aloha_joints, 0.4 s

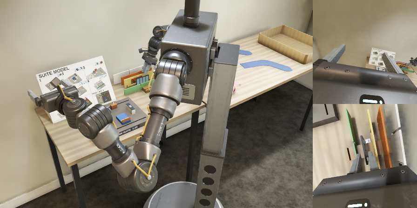R joints 7 62 -17 75 -63 -2 -155, 421 -545 910, 28 32 -90, 76 -66 0, 22. L joints 2 56 50 125 -65 12 -99, 466 442 1406, 82 -56 -7, -57 -82 -6, 110. Torso joints 934. Base. Camera -134 1226 2022, 21 -77 -60, -97 -26 1
[0.038, 0.984, 0.879, 2.182, -1.131, 0.212, -1.722, 1.00, 0.128, 1.078, -0.292, 1.306, -1.092, -0.037, -2.697, 0.20, 0.934, 0.000, 0.000, 0.000]

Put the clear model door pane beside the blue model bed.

[0.038, 0.984, 0.877, 2.182, -1.130, 0.212, -1.722, 1.00, 0.147, 1.052, -0.315, 1.274, -1.078, -0.048, -2.719, 0.20, 0.934, 0.000, 0.000, 0.000]
